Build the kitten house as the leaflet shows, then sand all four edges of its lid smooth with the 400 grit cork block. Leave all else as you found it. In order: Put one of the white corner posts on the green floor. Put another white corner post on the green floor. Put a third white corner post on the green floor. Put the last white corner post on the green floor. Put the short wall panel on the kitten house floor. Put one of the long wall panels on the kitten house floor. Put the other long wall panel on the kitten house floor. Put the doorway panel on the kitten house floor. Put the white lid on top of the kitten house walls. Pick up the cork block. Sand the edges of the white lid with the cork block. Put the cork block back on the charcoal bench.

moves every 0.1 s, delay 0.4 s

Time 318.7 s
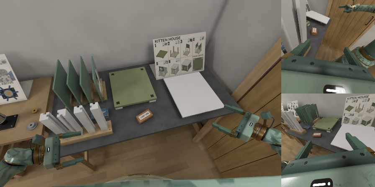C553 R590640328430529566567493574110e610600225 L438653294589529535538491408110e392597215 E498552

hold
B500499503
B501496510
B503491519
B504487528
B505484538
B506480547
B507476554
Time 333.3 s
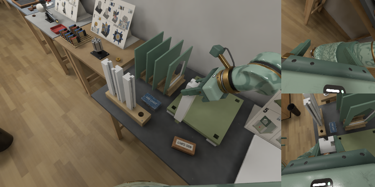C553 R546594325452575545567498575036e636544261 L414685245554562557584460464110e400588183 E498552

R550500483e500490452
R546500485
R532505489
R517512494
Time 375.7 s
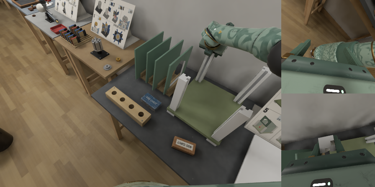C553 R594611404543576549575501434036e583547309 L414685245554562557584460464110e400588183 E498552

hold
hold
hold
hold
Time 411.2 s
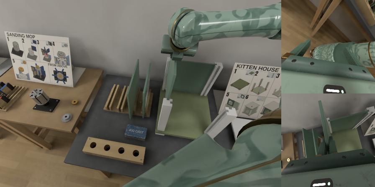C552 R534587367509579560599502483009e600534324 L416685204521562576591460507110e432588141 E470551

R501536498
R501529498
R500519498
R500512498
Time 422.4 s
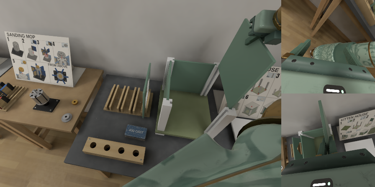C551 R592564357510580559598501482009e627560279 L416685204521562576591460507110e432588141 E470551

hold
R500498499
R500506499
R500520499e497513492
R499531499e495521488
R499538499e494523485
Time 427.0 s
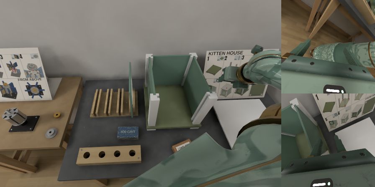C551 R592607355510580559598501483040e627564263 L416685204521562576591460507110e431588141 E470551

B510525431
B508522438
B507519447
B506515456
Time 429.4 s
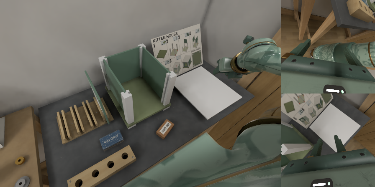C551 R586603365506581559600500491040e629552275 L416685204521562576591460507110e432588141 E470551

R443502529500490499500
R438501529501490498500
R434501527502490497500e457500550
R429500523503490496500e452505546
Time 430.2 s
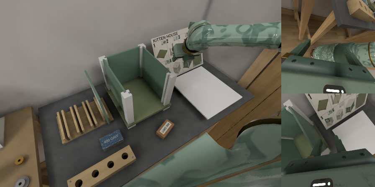C551 R541604389491582556598498519040e608540318 L416685204521562576591460507110e432587141 E470551

R419503489503492501500e442514517
R422503483502492501500e443514511
R426503478501493501500e444513506
R431503474500494502500e448514501
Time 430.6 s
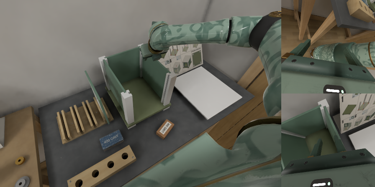C551 R506605392486580558594493533040e583545334 L416685204521562576591460507110e432588141 E470551

R439503472500494503500e454512498
R446502471500495503500e460511495
R454502472500496502500e464511493
R461501474499496502500e469509492
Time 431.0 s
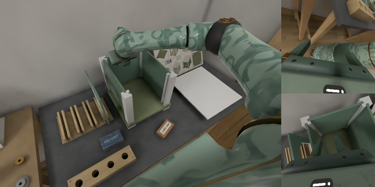C551 R472607383478580556590494543040e557550339 L416685204521562576591460507110e432588141 E470551

R468501477499497502500e476506493
R477500482499498501500e482505494
R485500487499498501500
R492500493
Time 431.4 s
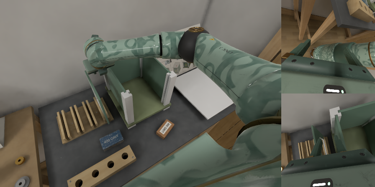C551 R447609369471580553587498550040e535557336 L416686204521562576591460507110e432588141 E470551

R497500498
hold
hold
R501502500
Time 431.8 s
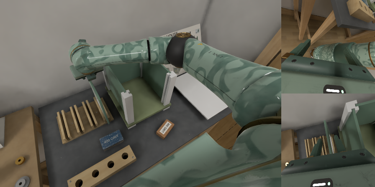C551 R440609363469580551586500552040e530558334 L416685204521562576591460507110e432588141 E470551

R501513499
R501524499
R500529500
R500530500
R500524499
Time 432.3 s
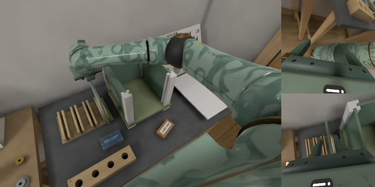C551 R440610363469580551586500552040e529559333 L416685204521562576591460507110e432588141 E470551

R501517499
R501509500
R500503500501500500500
hold
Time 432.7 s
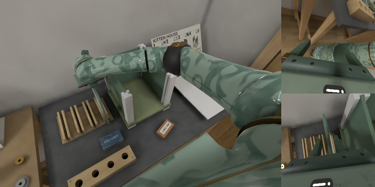C551 R440623363469580551586500552040e528565331 L416685204521562576591460507110e432588141 E470551

R500499499500500500460
R501499500
hold
hold
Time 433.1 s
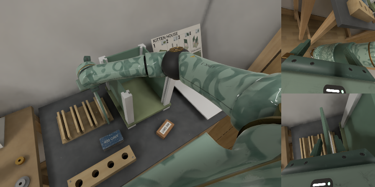C551 R440626363469580552586500552040e528567330 L416685204521562576591460507110e432588141 E470551

hold
hold
R500488500
R500476500
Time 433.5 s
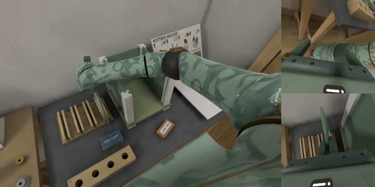C551 R440626363469580552586500552009e528567330 L416685204521562576591460507110e432588141 E470551

R500466501
R500462500
R499455500
R499449500
R500446501
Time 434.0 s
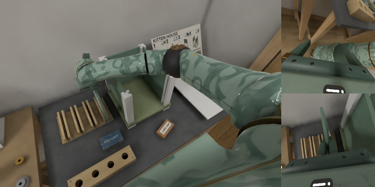C552 R440621363469580552586500552009e529564331 L416685204521562576591460507110e432588141 E470551

R499445501
R499446500
R499446500
R499445500
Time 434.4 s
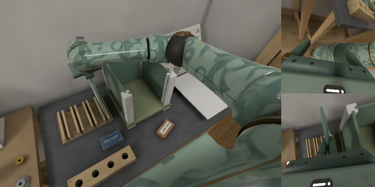C552 R440603363469580551586500552009e530556334 L416685204521562576591460507110e432588141 E470551

R500447500
R506450500501504500500
R513457499501508501500
R521472498500513501500e508475500 Le500500500
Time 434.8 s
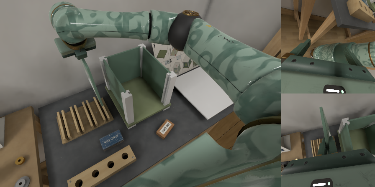C551 R440580363469580551586500552009e529544336 L416685204521562576591460507110e432588141 E470551

R527487499500516500500
R530495499500518500500
R531498498500519500500
R530499497500519500500
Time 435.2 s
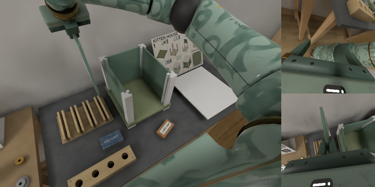C551 R443559363472580553588500547009e529532336 L416685204521562576591460507110e432588141 E470551

R530499497500518500500
R531499497500519500500
R531499497500519500500
R531500497500519500500
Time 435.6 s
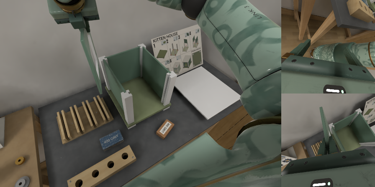C552 R455556362486580559597501523009e534524336 L416685204521562576591460507110e432588141 E470551

R531500497500519500500
R531499496500518499500
R531499496500518499500
R531499496500519500500
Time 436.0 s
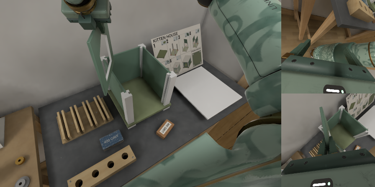C551 R468556361501580560600502496009e539518335 L416685204521562576591460507110e432588141 E470551

R530499495500519501500
R530499495500519500500
R530499495500519500500
R530499495500519500500
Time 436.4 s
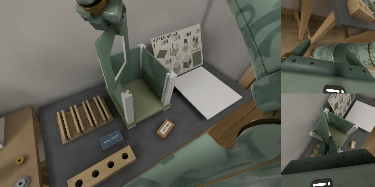C551 R481556360518580558595501469009e544510334 L416685204521562576591460507110e432588141 E470551

R530499495500519500500
R530499495500518500500
R530500495500518500500
R528500495500518500500
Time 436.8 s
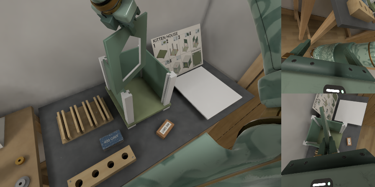C551 R494556358532580551583502444009e548503331 L416685204521562576591460507110e432588141 E470551

R525502495500516500500
R516507497500511500500
R507512499
R502509499
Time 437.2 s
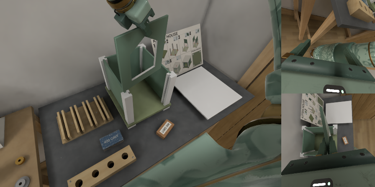C551 R507556356544580540565503424009e554498328 L416685204521562576591460507110e432588141 E470551

hold
hold
hold
hold
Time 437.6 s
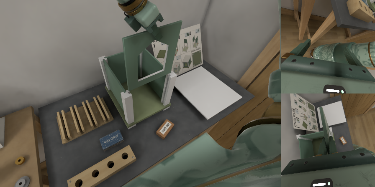C551 R514560355550580533552503414009e556498328 L416685204521562576591460507110e432588141 E470551

hold
R500500500
R500502499499501500500
R500504499e501505503
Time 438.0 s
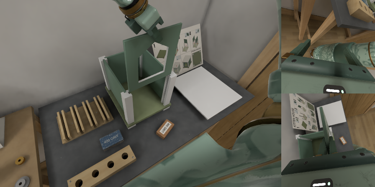C551 R514560355550581533552503414009e556498328 L416685204521562576591460507110e432588141 E470551

R500504499
R500504500
R500504500
R500504499
R500504499
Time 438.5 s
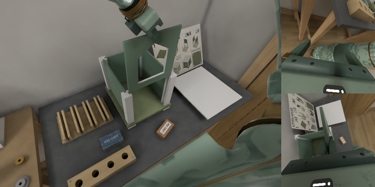C551 R514561355550581531551502414009e556499329 L416685204521562576591460507110e432588141 E470551

R500503499
hold
hold
R500499500
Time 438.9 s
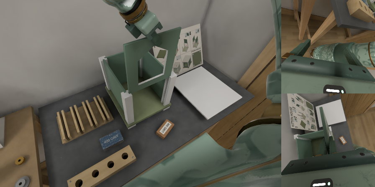C551 R514563355550581532551502414009e556500329 L416685204521562576591460507110e432588141 E470551

hold
R500507500
R501520499
R501532499
R501538499
R501541499
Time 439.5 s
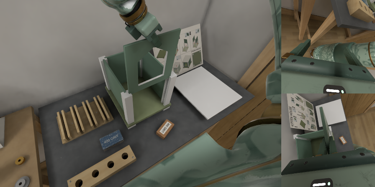C551 R514564355550581532551502414009e556501330 L416685204521562576591460507110e432588141 E470551

R501542499
R501542499
R501542498e495531509
R501542498
